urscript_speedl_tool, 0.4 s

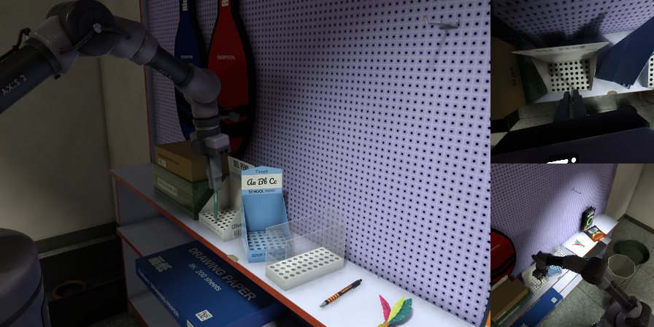R -80 340 993, 10 99 9, 67 0 -74, 8. Camera 483, 0 27 96, 100 0 0

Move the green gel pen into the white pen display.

speedl(in_tool([-0.003, -0.001, 0.024, 0.00, 0.00, 0.00]), a=5)
rq_move(255)
